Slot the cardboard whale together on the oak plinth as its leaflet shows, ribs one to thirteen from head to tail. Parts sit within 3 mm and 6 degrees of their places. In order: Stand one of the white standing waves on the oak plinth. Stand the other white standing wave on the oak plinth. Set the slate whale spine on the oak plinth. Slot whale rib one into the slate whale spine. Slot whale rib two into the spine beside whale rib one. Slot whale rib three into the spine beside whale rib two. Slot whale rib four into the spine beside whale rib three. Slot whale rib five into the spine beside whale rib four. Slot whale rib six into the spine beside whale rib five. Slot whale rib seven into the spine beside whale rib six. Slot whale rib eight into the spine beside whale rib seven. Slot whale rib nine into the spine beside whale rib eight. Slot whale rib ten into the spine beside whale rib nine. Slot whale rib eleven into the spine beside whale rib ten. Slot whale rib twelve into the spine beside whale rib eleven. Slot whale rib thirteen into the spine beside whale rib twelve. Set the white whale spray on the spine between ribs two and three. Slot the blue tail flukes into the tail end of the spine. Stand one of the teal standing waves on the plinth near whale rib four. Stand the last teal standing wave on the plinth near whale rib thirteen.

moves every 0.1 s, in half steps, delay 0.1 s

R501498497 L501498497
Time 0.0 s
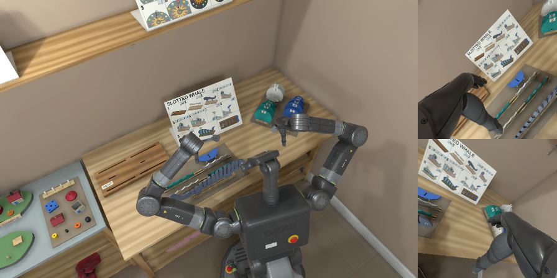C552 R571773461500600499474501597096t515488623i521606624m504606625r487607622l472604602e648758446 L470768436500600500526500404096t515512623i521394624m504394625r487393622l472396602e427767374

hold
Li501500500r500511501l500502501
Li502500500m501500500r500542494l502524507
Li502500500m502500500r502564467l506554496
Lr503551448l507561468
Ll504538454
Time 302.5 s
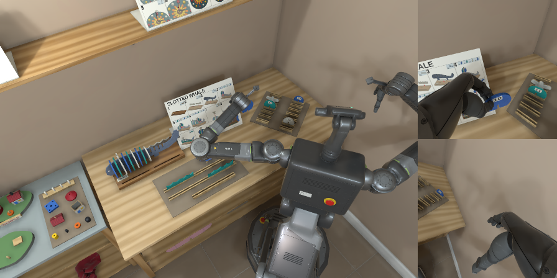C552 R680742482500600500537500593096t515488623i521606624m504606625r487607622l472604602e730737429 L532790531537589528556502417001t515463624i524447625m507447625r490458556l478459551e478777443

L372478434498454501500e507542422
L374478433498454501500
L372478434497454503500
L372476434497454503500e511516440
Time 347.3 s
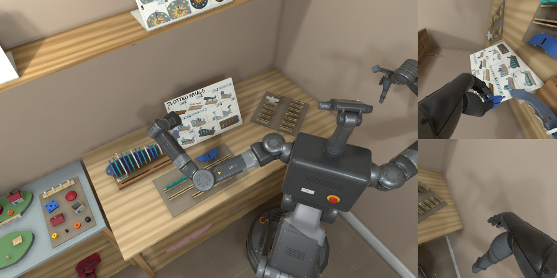C552 R680727482500600500537500593096t515488623i521606624m504606625r487607622l472604602e728723427 L432779484468574559415504448001t515462624i523446625m506447625r490457556l478458551e481766402

L446594478496504501500
L477596492
L496580500
L503556501
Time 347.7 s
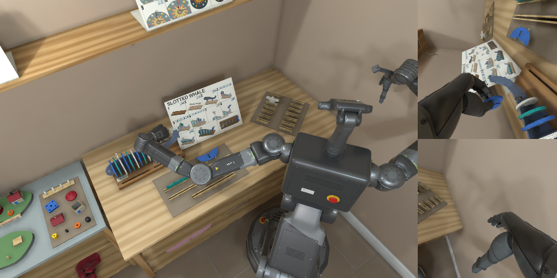C552 R680727482500600500537500593096t515488623i521606624m504606625r487607622l472604602e728723427 L422796479469575559414504450001t515462624i523446625m506447625r490457556l478458551e481771407

L503538501
L503518501
L503506501
Li499506498
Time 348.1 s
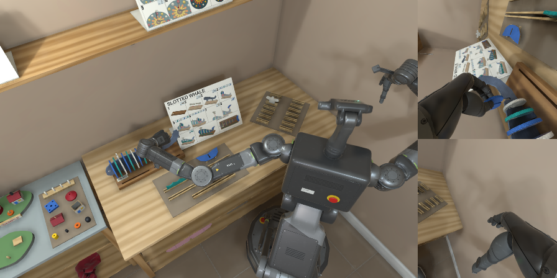C552 R680727482500600500537500593096t515488623i521606624m504606625r487607622l472604602e728723427 L422803479469575559414503450001t515462624i523446625m506447625r490457556l478458551e481774407

hold
hold
hold
hold
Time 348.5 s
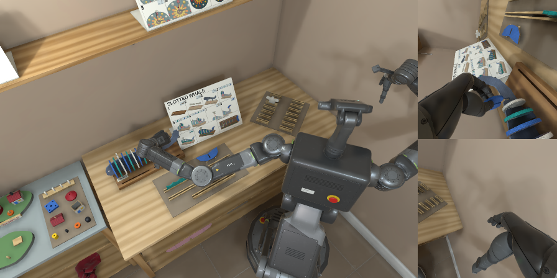C552 R680727482500600500537500593096t515488623i521606624m504606625r487607622l472604602e728723427 L422803479469575558414503450001t515462624i524446625m506447625r490457556l478458551e481774407

L505496502
L508496503
hold
hold
hold
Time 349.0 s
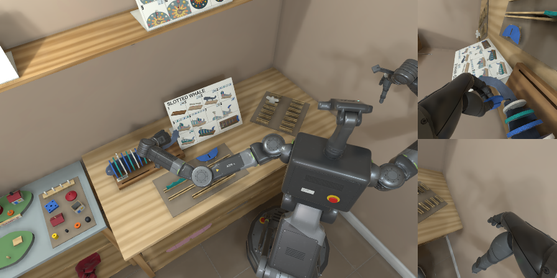C552 R680727482500600500537500593096t515488623i521606624m504606625r487607622l472604602e728723427 L423803480469575558414503450001t515462624i524446625m506447625r490457556l478458551e481774407

L504504500504504509500
L507510502506506515500
L506520500505504513500
L504526500
L503530501
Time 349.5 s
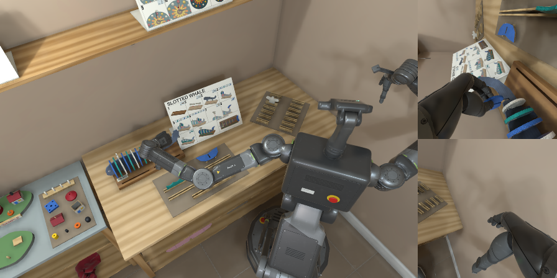C552 R680727482500600500537500593096t515488623i521606624m504606625r487607622l472604602e728723427 L423806480465571561412498452001t515462624i524446625m506447625r490457556l478458551e483778405

L503532501
L503532501
L503532501
L503526501
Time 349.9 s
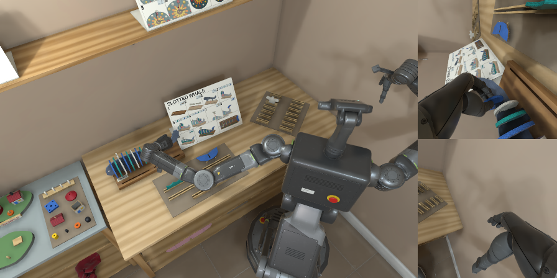C552 R680727482500600500537500593096t515488623i521606624m504606625r487607622l472604602e728723427 L423813480465571561412498452001t515462624i524446625m506447625r490457556l478458551e484781406

L503518501
L503508501
hold
hold
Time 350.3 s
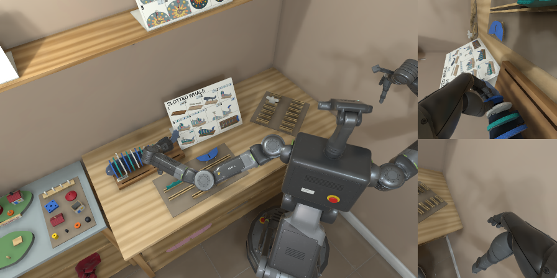C552 R680727482500600500537500593096t515488623i521606624m504606625r487607622l472604602e728723427 L423817480465571561412498452001t515462624i524446625m506447625r490457556l478458551e484782407

hold
L503494501t500492498i500503499m500504499
L503490503t499500500i500501500m500501500
L505482502t500501500i500499500m500499500
L508476503t500501500i500498500m500498500
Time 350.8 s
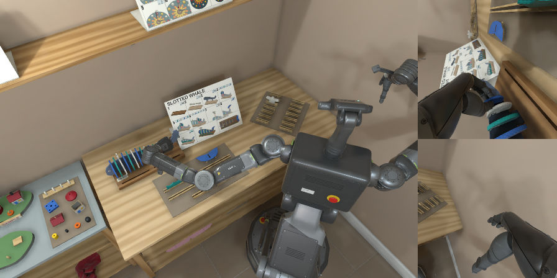C552 R680727482500600500537500593096t515488623i521606624m504606625r487607622l472604602e728723427 L423816480465571561412498452003t515464625i524445625m506446626r490457556l478458551e484781406

L509466501t500501499i500497499m500498499
L510460498t500502500i500497500m500497500e500484483
L510452498t500507499i500493500m500492499r500502504l500501503e496480484
L509446501m500492500r500501503e496478489
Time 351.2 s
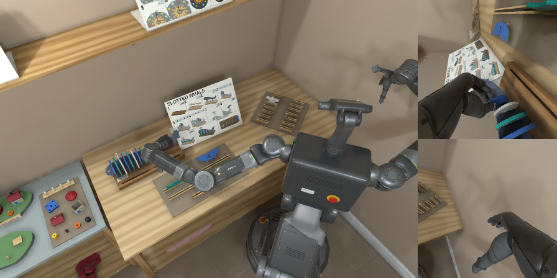C552 R680727482500600500537500593096t515488623i521606624m504606625r487607622l472604602e728723427 L424810480465571561412498452009t515466625i524442625m506443626r490457556l478458551e484779403

L512416508t500504500r500502507l501502506e493468492
L521388516t500501500m500498500r500501504l500501503e490456491
L542376527497496499500t500499500r500500504l500500503e492452484
L566382539497494497500i500499500r500500502l500500502
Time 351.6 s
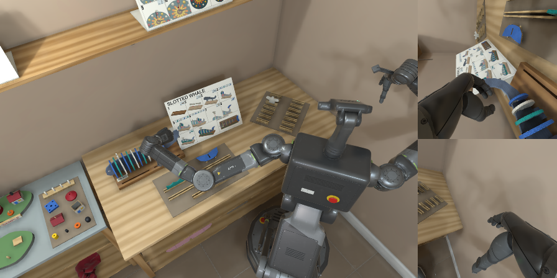C552 R680727482500600500537500593096t515488623i521606624m504606625r487607622l472604602e728723427 L427792482465571561413498452020t515471624i524437625m506436625r490459562l478460556e482771401

L592404555495492498500r500500502
L608428568494490496500
L621460576494490496500r500500502l501500501
L624484577493490494500r500501501
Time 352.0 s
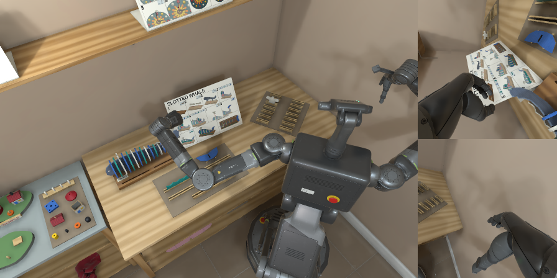C552 R680727482500600500537500593096t515488623i521606624m504606625r487607622l472604602e728723427 L445775492462574556416498446019t515471624i524436625m506436625r490459564l478460558e482765398

L629498579493488494500r500501501
L629504579493488494500l500501501
L626508576495490493500
L615508570495490493500
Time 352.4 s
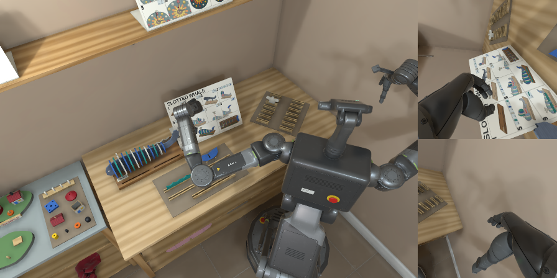C552 R680727482500600500537500593096t515488623i521606624m504606625r487607622l472604602e728723427 L466775505461578549420498440019t515470624i524436625m506436625r490460566l479460559e481762400

L590504555496492495500
L562502538497494497500
L531500518
hold
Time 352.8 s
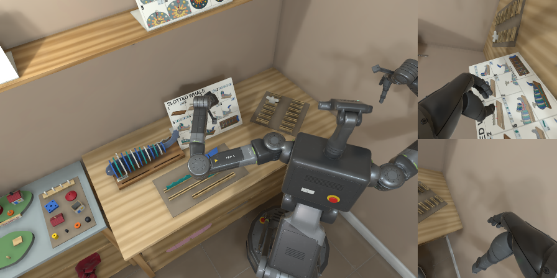C552 R680727482500600500537500593096t515488623i521606624m504606625r487607622l472604602e728723427 L485777517461581544423498436019t515470624i524436625m506436625r490460566l479461559e478755409

hold
L502498499
hold
hold
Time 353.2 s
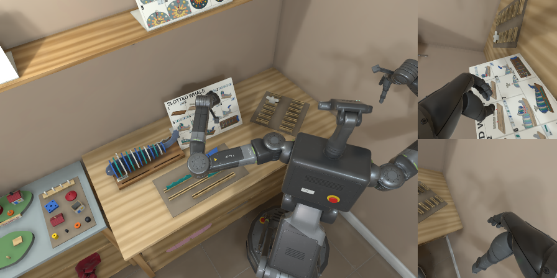C552 R680727482500600500537500593096t515488623i521606624m504606625r487607622l472604602e728723427 L486777517461581545423499436019t515470624i524436625m506436625r490460566l479461559e478755409

B499501500
L503498501 B492506499
B480514498
R496496495500500500500 B468523496
B461528496
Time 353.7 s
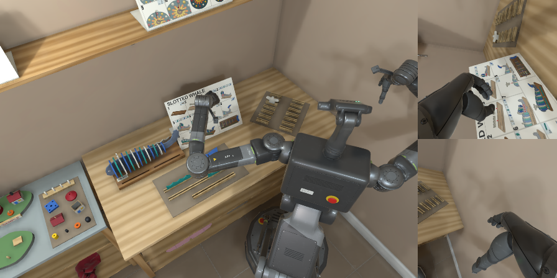C552 R677728479499600499537501593096t515488623i521606624m504606625r487607622l472604602e720723421 L482776515461581544423498436019t515470624i524436625m506436625r490460566l479461559e470755404

B460528496
B467523497
B480514497
hold
